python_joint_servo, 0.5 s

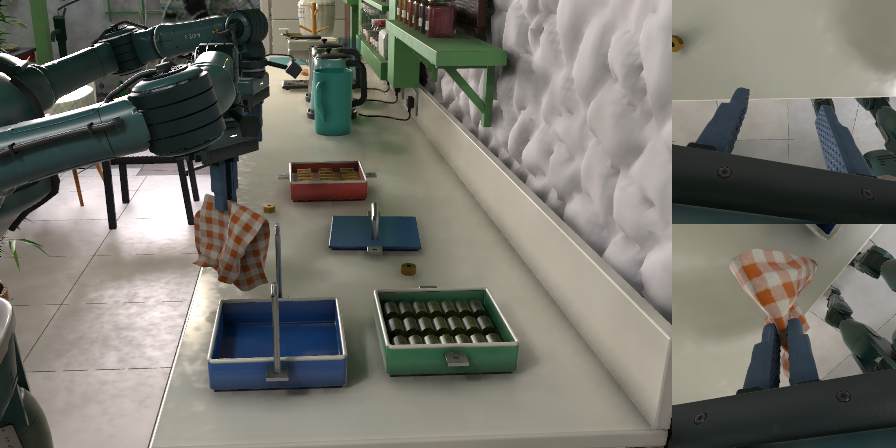R joints 105 17 -92 98 -76 90 -48, 409 -5 181, 1 0 -100, -78 -62 -1, 9. L joints 107 50 -92 92 -79 100 -161, 483 268 212, 0 0 -100, -41 -91 0, 60. Torso joints 507. Base. Camera 329 -1102 534, 21 92 -34, 97 -23 0
right.servo_j([1.833, 0.294, -1.600, 1.713, -1.321, 1.577, -0.829])
right.gripper.move(0.009)
left.servo_j([1.859, 0.876, -1.605, 1.613, -1.378, 1.753, -2.815])
left.gripper.move(0.060)
torso.move(0.507)
base.move(0.000, 0.000, 0.000)

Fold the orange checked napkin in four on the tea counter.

right.servo_j([1.900, 0.603, -1.626, 2.090, -1.266, 1.551, -0.303])
right.gripper.move(0.000)
